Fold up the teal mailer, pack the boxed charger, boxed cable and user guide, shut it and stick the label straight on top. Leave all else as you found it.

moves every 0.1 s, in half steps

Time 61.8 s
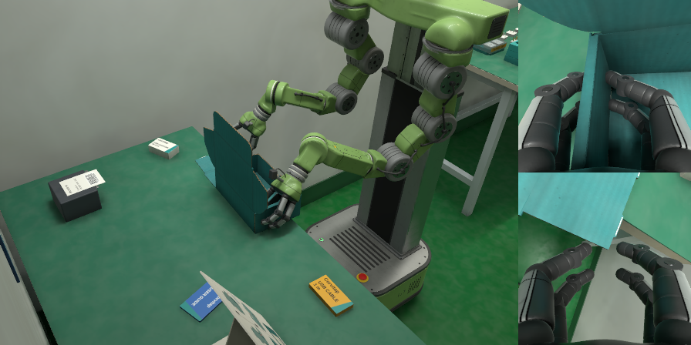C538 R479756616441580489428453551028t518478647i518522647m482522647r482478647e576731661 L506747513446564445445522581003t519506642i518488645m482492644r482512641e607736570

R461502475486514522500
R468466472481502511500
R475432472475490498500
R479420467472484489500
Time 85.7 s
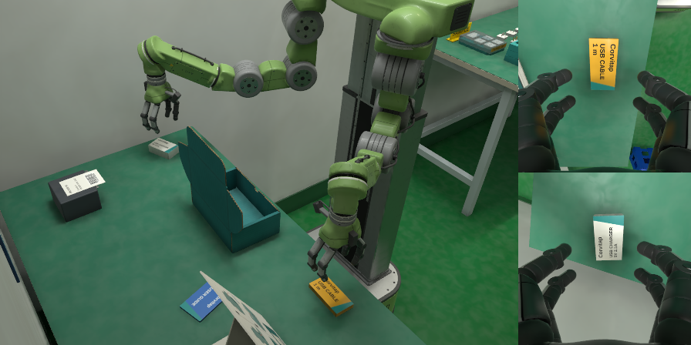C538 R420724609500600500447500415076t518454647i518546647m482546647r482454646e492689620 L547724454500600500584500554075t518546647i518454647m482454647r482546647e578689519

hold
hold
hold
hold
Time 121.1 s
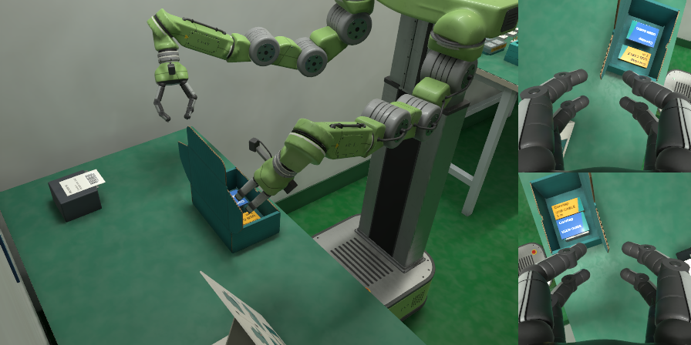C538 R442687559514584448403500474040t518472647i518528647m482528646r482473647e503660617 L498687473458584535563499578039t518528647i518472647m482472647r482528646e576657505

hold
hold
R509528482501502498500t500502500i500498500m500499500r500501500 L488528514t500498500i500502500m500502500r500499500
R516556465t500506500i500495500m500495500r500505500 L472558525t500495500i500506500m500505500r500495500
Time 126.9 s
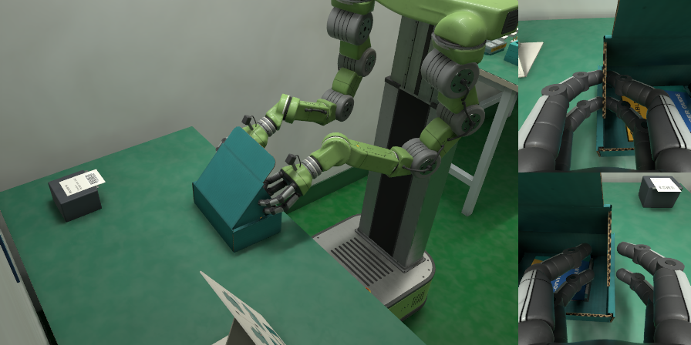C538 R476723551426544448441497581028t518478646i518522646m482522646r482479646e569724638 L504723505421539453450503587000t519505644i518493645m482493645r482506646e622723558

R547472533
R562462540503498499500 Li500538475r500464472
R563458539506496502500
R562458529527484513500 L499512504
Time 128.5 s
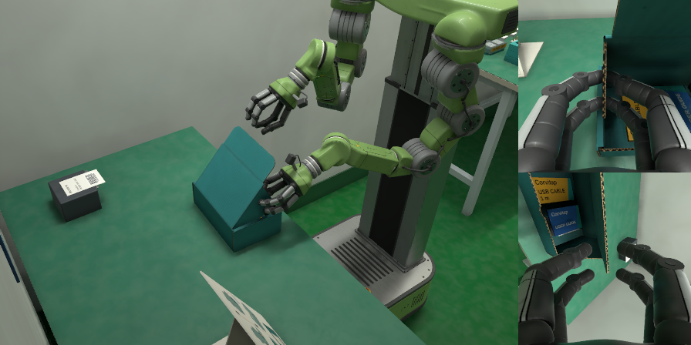C538 R500687549433564464443424469028t518478646i518522646m482522646r482479646e563703619 L504723505421539453450503587000t519505644i518493645m482493645r482506646e622723558

hold
R496504499t500503500i500496500m500497500r500503500
R481516492t500504500i500495500m500495500r500504500
R467528485t500504500r500504500
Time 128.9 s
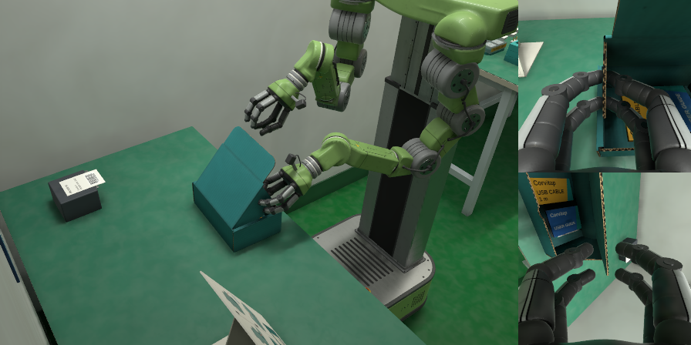C538 R498688548433564464443424470023t518480646i518520647m482520646r482481646e562703619 L504723505421539453450503587000t519505644i518493645m482493645r482506646e622723558

R462532482t500504500i500495500m500495500r500504500
R468528484t500504500i500495500m500495500r500504500
R481514492t500504500i500495500m500495500r500504500 Lt499478486i500538476
R496504499t500504500i500495500m500495500r500504500
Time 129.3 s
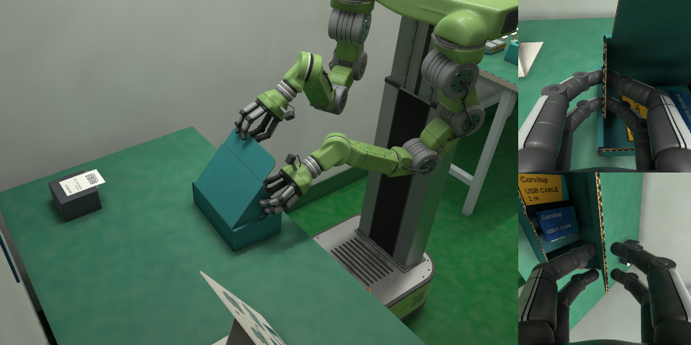C538 R491694544433565464443424470014t518485646i518515647m482515646r482485646e560705617 L504723505421539453450503587000t519505644i518493645m482493645r482506646e622723558

Rt500504500i500495500m500495500r500504500
Rt500504500i500495500m500495500r500504500
Rt500504500i500495500m500495500r500505500
Rt500502500i500495500m500495500r500505500
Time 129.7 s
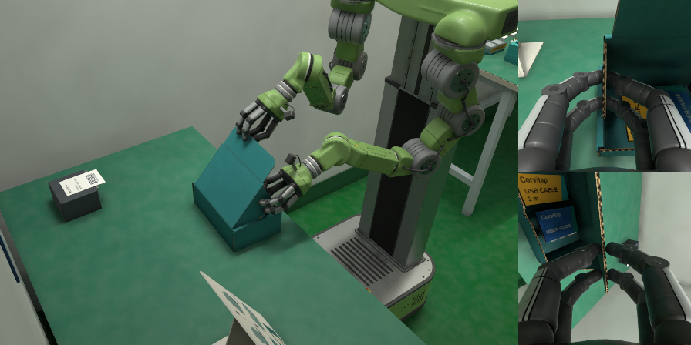C538 R491694544433564464443424470003t518490647i518509647m482509647r482490646e560705618 L504723505421539453450503587000t519505644i518493645m482493645r482506646e622723558

Rt500499500i500495500m500499500r500505500
Rt500502499i500498499m500497499
Rt500514494i500483491m500481490r500517491
Rt500524487i500470480m500468479r500530480
Rt500528483i500463472m500461471r500537472
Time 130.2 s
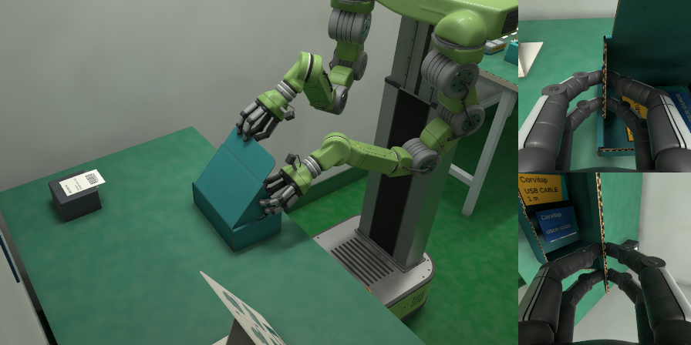C538 R491694544433564464443424470000t518492646i518505646m482507646r482494646e560705618 L504723505421539453450503587000t519505644i518493645m482493645r482506646e622723558

Rr500535474 Lr500463471
R501496503t500526484i500464473m500462472r500535475
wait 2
L501512506t500485492i500526487m500523486r500474483
Lt500496498i500507498m500506497r500493497
R501498503 L502512504t500501500i500500501m500499500r500501500
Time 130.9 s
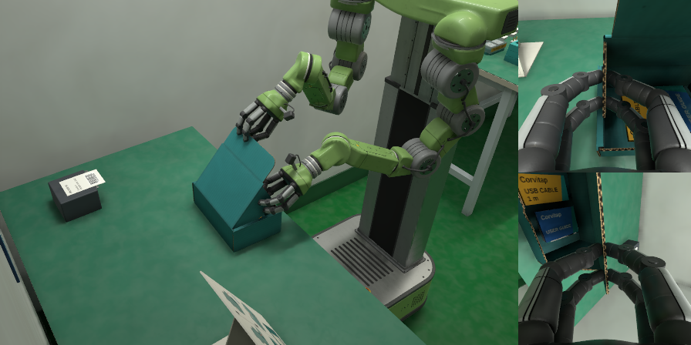C538 R491694544433565464443424469000t518492646i518505646m482507646r482494645e560705618 L504723505421540453450503587000t519506644i518492646m482492646r482506646e622723558

L502510504503502492500t500501500i500499500m500499500r500501500
L502508504t500502500i500499499m500499500r500501500
L502502504t500502500i500499499m500498500r500502500
Lt500508501i500493500m500493500r500510500
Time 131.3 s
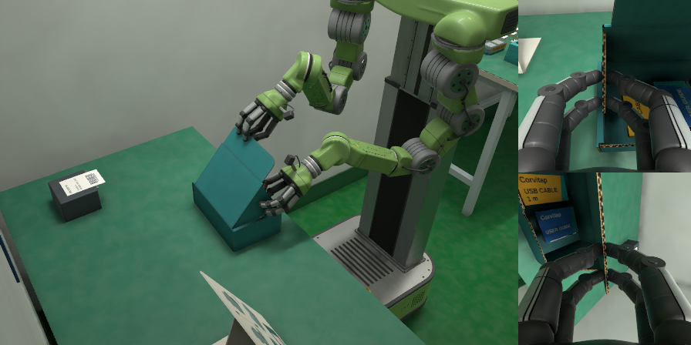C538 R491694544433565464443424470000t518493645i518505646m482507646r482494645e560705618 L504724505422543454451504587003t519509644i518489646m482490646r482509647e622722558

L502496504t499515502i500485500m500487501r500516500
Lt499519502i500482500m500483501r500519500
L503496502501500498500t500520501i500481500m500481500r500519500
Li500486500m500485500r500514500
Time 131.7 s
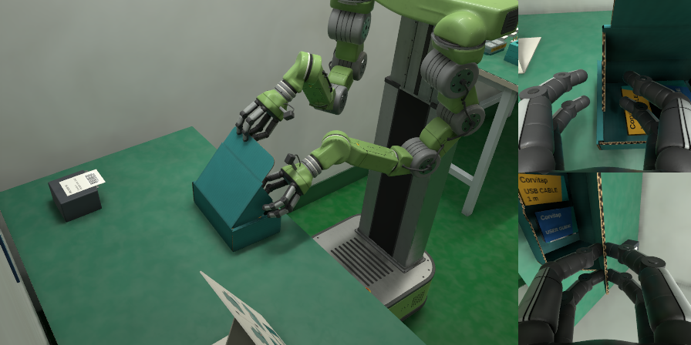C538 R491694544433564464443424470000t518493645i518505646m482507646r482494645e560705618 L504723506422543455451503587046t519531647i518470646m482471647r482530647e622722558

L503498502t500507500
hold
L507494504502502497500
L530480517510502485500
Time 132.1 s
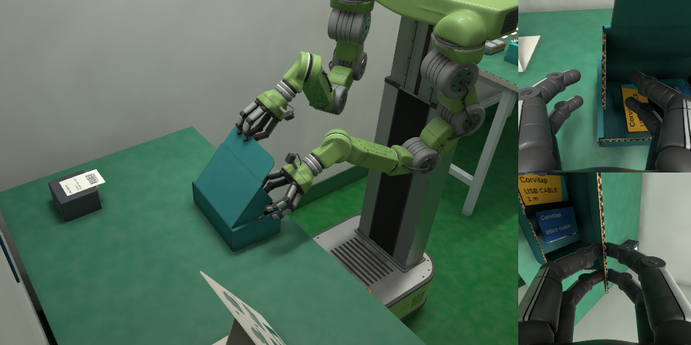C538 R491694544433564464443424470000t518493645i518505646m482507646r482494645e560705618 L506723506423546456452503588055t518535647i518464646m482464647r482535647e622722558

L554464528518500476500
L563458517522500469500
L561462494524500463500
L545466460523500460500
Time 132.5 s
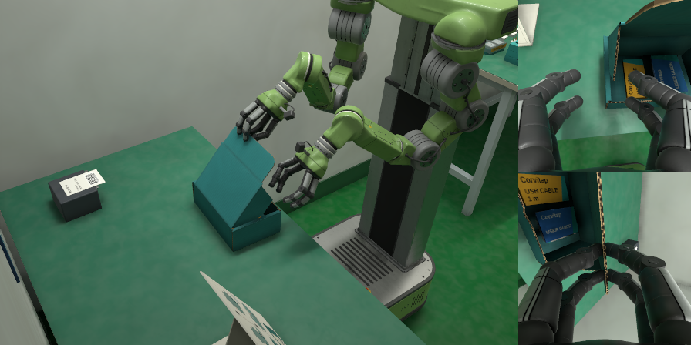C538 R491694545433564464443423470000t518493645i518505646m482507646r482494645e560705618 L519716508436569465452500588055t518535647i518464646m482464647r482536647e620715557

L525468433522500459500
L494466417520500463500
L468464417515500469500
L446468429508500484500
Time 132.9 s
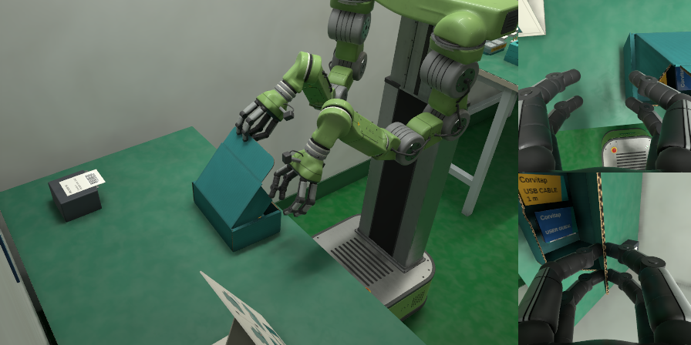C538 R491694544433564464443424470000t518493645i518505646m482507646r482494645e560705618 L516710491456586476453500588055t518535647i518464646m482464647r482536647e601699543

R502498504 L430476442
L417488455500498500500
L409498467500496500500
Re498498499 L404510483498496499500e425474475
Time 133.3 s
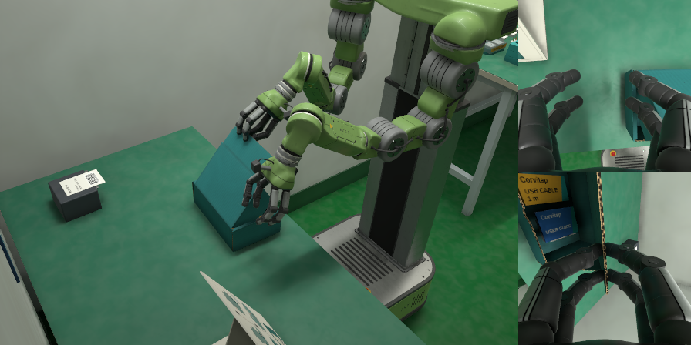C538 R491694544433564464443423470000t518493645i518505646m482507646r482494645e560705618 L498708481458588477451500587055t518535647i518464646m482464647r482536647e585688533

L402520496500496500500
L408526516504498501500
L418526537509500504500
L431532558513502506500
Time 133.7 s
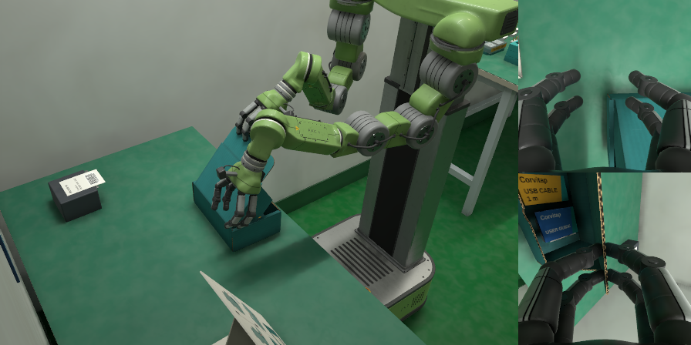C538 R491694544433564464443424470000t518493645i518505646m482507646r482494645e560705618 L479714485459589482450495587055t518535647i518464646m482464647r482536647e571682531

Re496506495 L442538567513504509500e485500509
L450548565510502507500
L457558555
L466564545501500503500
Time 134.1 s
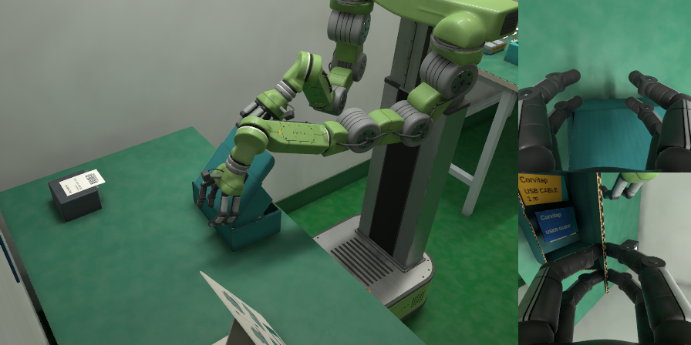C538 R491694545433564464443423470000t518493645i518505646m482507646r482494645e560706617 L469725498457590488452489587055t518535647i518464646m482464647r482536647e567682534

L474564536
L485558526
R503500502498500503500 L495546516
R507508504485500526500 L499526509
